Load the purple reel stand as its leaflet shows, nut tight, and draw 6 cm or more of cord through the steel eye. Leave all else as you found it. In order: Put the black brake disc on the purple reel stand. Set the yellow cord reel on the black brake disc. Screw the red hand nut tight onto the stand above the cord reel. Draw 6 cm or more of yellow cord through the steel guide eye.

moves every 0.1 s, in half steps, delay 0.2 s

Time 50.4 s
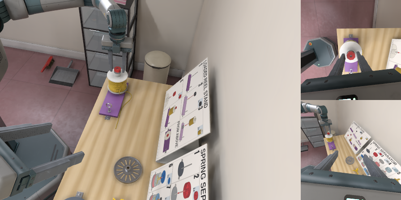C547 R465613319552557564578500437100e381643266 L479683465500600500600500499044e440627539

hold
L497498503500508500500
L497498503500544500500
L497498503500586500500
L497498503500618500500
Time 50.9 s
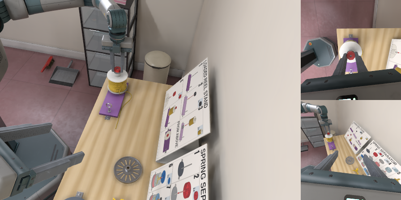C547 R465613319552557564578500437100e381643266 L479683465500600500600500497031e440627539

L497500501500634500500
L497498501500638500500e501496498
L499498502500640500500
L499498502500642500500
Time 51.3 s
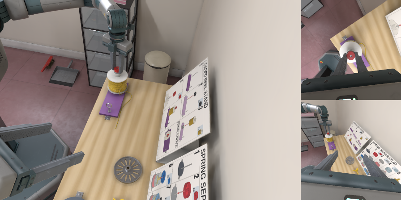C547 R465613319552557564578500437100e381643266 L479683465500600500579500439031e440627539

L499498502500642500500
L499498502500642500500
L500498500500642500500
L500500500500642500500
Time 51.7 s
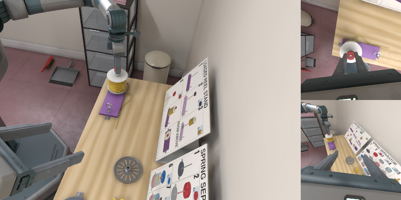C547 R465613319552557564578500437100e381643266 L479683465500600500513500401031e440627539

L500500500500642500500
L498498499500642500500
L498498499500642500500
L499498497498642499500
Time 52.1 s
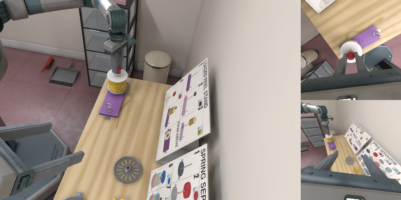C547 R465613320552557564578500437100e381643266 L479683465500600500440500420031e440628539

L499498497498642499500
L499498497498642499500
L497498497500642500500e501498498
L497498497500644500500
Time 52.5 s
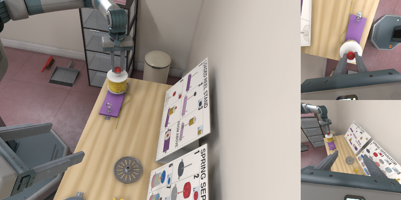C547 R465613320552557564578500437100e381643266 L479683465500600500401500486031e440629539

L497500497499644502500
L497500497499644502500
L494500498499642502500
L494498498499642502500
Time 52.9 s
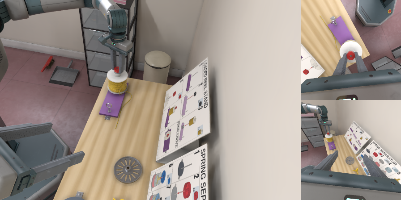C547 R465613320552557564578500437100e381643266 L479683465500600500420500561031e440628539

L494498498499642502500
L494498498499642502500
L494498500499642502500
L494498500500642500500
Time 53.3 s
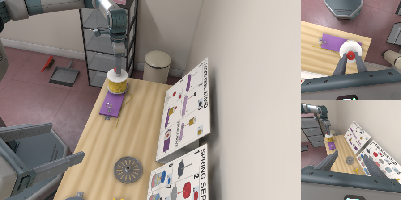C547 R465613319552557564578500437100e381643266 L480683465500600500486500599031e440629539

L494498500500636500500
L494498500500600500500e503496497
hold
hold
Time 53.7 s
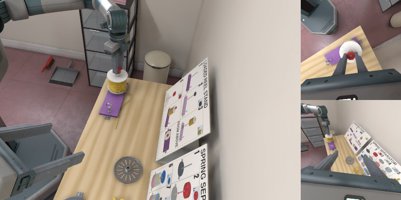C547 R465613319552557564578500437100e380643266 L479683465500600500559500581031e440630539

hold
hold
hold
L495498502500500500515
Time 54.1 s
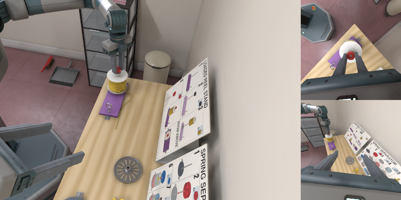C547 R465613319552557564578500437100e380643266 L479683465500600500571500570031e440629539

hold
hold
hold
L499500502500492500500
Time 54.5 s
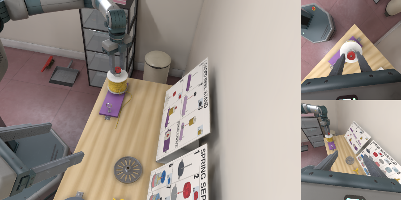C547 R464613319552557564578500437100e380643266 L479683465500600500571500570046e440629539

L499500502500456500500
L497498501500414500500
L497498501500382500500
L497498501500366500500
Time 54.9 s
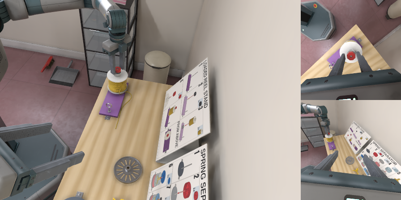C547 R465613319552557564578500437100e381643266 L479683465500600500562500578046e440629539

L497498501500362500500
L499498502500360500500
L499498502500358500500
L497498501498358499500
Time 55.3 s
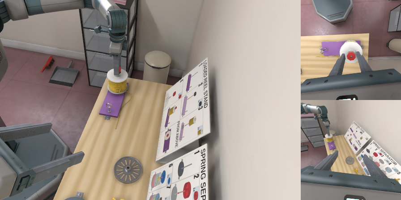C547 R465613319552557564578500437100e381643266 L479683465500600500495500600046e440629539

L497498501498358499500e500496500
L497500501498358499500
L497498503500358500500
L497498503500358500500
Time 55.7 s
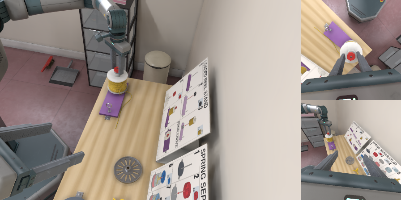C547 R465613319552557564578500437100e381643266 L479683464500600500426500567046e440629539

L499498502500358500500
L499498502500358500500
L499498502500358500500
L497498501500358500500e501494498
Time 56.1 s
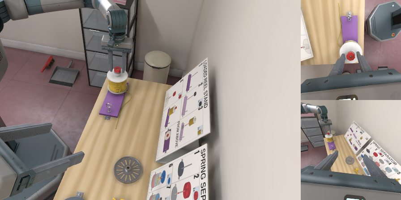C547 R465613319552557564578500437100e380643266 L479683465500600500400500495046e440629539

L497498501500358500500
L497498503501358498500
L497500503501358498500
L497500503500358500500
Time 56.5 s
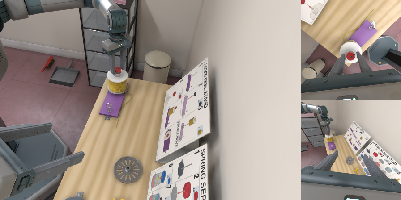C547 R465613319552557564578500437100e380643266 L479683464500600500433500426046e440628539

L499498502500358500500
L499498502500358500500
L497498501500360500500
L497498501500360500500
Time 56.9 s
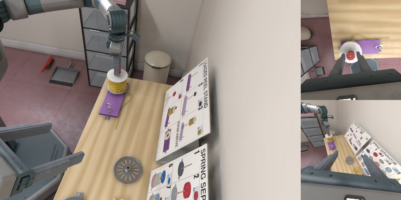C547 R465613319552557564578500437100e380643266 L479683465500600500505500400046e440628539

L497498501500358500500e501494498
L497498501501358498500
L499498502501358498500
L497498501500366500500
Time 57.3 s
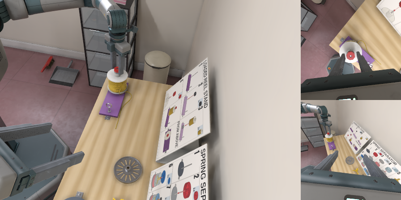C547 R465613319552557564578500437100e380643266 L479683465500600500574500433046e440628539

L497500501500402500500
L497500503500444500500
hold
L497498503500492500460
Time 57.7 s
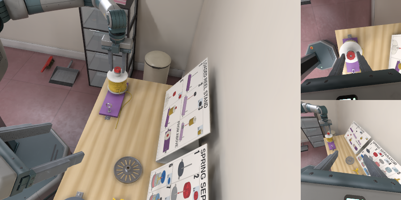C547 R465613319552557564578500437100e380643266 L479683465500600500600500493046e440627539

L499498502500498500460
L499498502500500500462
hold
L497498501500508500500
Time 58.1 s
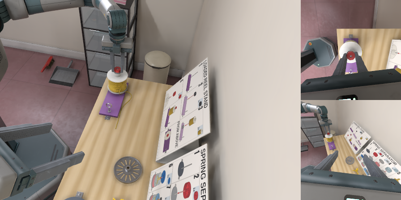C547 R465613319552557564578500437100e380643266 L479683465500600501600500499031e440627539

L497498501500544500500
L497498501500586500500
L497498501500618500500
L497498501500632500500
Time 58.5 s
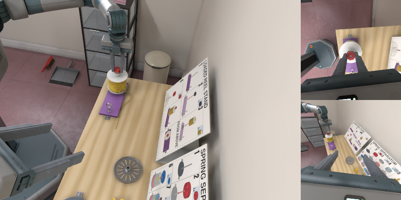C547 R465613319552557564578500437100e380643266 L479683465500600501599500487031e440627539

L497498501500638500500
L497498501500640500500
L497498501500642500500
L497498501500642500500e501498498
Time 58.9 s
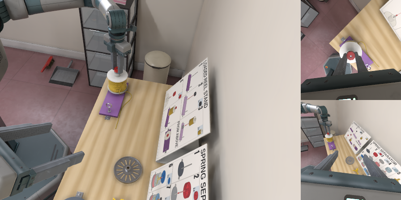C547 R465613319552557564578500437100e380643266 L479683465500600500566500425031e440628539

L497498501500642500500
L498498499500642500500
L498498499500642500500
L498498499500642500500
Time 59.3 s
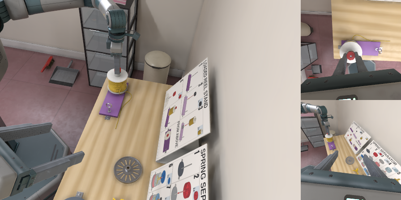C547 R465613319552557564578500437100e380643266 L479683465501600500494500400031e439628539

L498498499500642500500
L498498499500642500500
L498498499500642500500
L498498499500642500500
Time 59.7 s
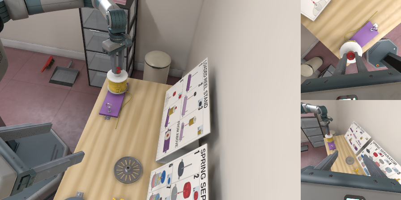C547 R465613320552557564578500437100e380643266 L479683465500600500425500434031e439628540

L498498499500644500500
L496498499500644500500
L496498499500642500500
L496498499500642500500e504500495
